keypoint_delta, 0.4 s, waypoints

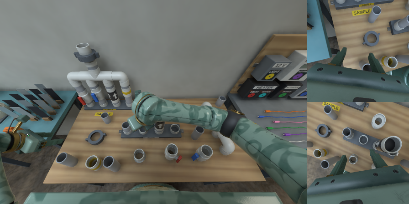R -54 436 239, -20 94 28, 82 1 57, 70. L -472 509 202, 21 87 45, 91 0 -42, 66. Base. Head 0 50. Camera 1396, 0 77 64, 100 0 0

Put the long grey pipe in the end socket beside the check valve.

R438539437488490441408489506 L500500500 B500500500
